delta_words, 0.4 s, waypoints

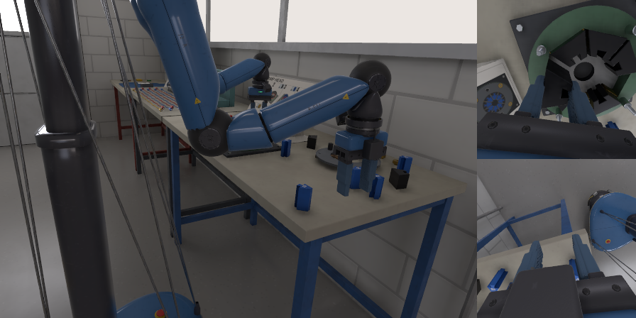R 261 272 601, 4 100 0, -94 4 -34, 48. L 94 274 1298, -1 100 0, -100 -1 -9, 37. Base. Camera 402, 1 34 94, 100 -4 0

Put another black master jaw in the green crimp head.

R near 1 tipaway 0 L left 1 down 23 near 1 tipaway 0 close 11 B500500500
